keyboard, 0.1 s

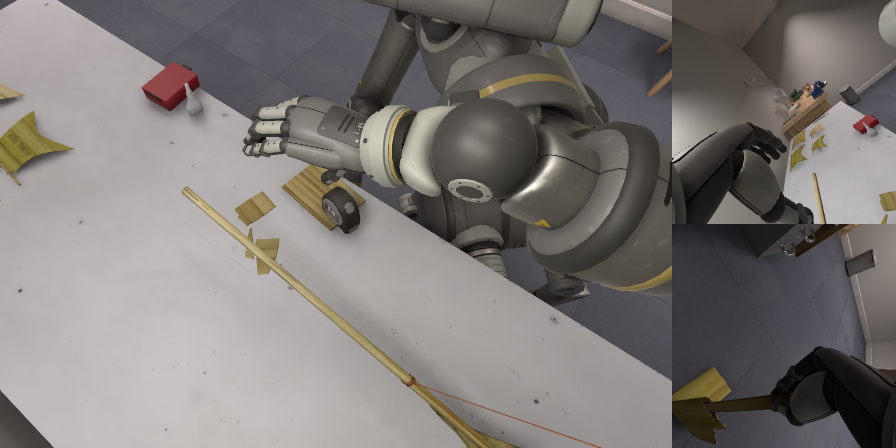R -9 1223 660, 43 88 17, -72 22 66, 0, tips 13 34 104, 18 42 105, 3 42 105, -10 38 102, -23 40 92. L -35 374 292, -41 89 20, 80 45 -39, 66, tips 12 0 104, 18 -79 105, 4 -78 106, -11 -79 102, -23 -80 90. Camera 1466, 1 87 49, 100 -1 0

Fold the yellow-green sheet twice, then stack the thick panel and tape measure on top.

R> d4 e4
